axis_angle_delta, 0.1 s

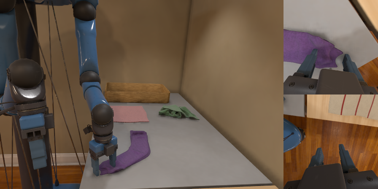R 403 -352 984, 22 -9 -97, 74 -63 23, 40. L 437 -112 815, 2 4 -100, -37 -93 -5, 64. Base. Camera 809 -650 1306, -38 88 -28, 91 42 6

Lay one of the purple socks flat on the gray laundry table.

right position: 0.1 0.0 0.0
left position: 0.3 0.9 -0.2; rotation: 0.82 -0.57 0.02 0.6; gripper: 3.6
base: 0.0 0.0 0.0
